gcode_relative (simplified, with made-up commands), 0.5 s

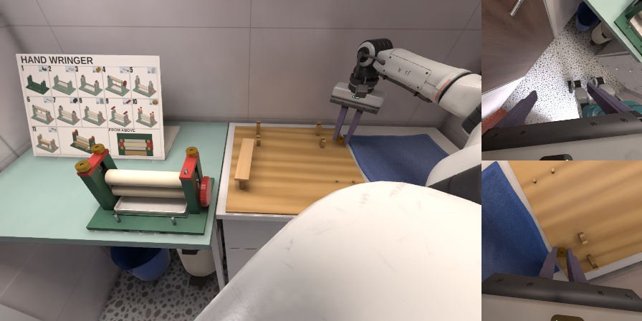R 271 -710 915, 0 -1 -100, 99 13 0, 24. L 335 285 1177, 0 0 -100, 0 -100 0, 128. Base. Head -48 42. Camera 127 -62 1334, 50 -55 -67, -74 -67 0

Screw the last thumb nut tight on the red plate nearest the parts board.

T1 G91 G1 X18.2 Y63.1 Z40.9 A0.4 B0.2 C16.0 S11.6
